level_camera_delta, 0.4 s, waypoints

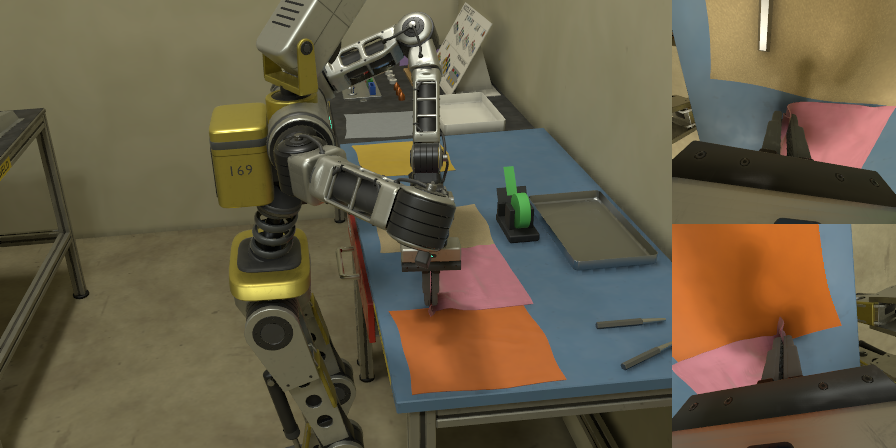R 138 805 1287, 0 100 0, -100 0 3, 2. L 154 804 1498, 0 100 0, 100 0 -3, 9. Base. Camera 1713, -3 44 90, 100 6 0

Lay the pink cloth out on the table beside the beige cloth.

R499503497500500500498 L498502498500500500499 B500500500
